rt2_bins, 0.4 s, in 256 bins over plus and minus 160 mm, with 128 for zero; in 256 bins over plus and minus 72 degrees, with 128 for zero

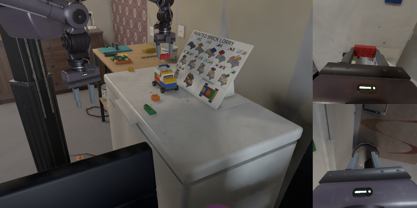R 361 -230 123, 0 0 -100, -51 -86 0, 38. L 462 395 134, 0 1 -100, 72 69 1, 62. Base. Camera 802 -813 475, -27 84 -46, 95 31 0

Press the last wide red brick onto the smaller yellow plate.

0 128 128 128 128 128 128 166 151 51 133 128 128 128 135 128 128 128
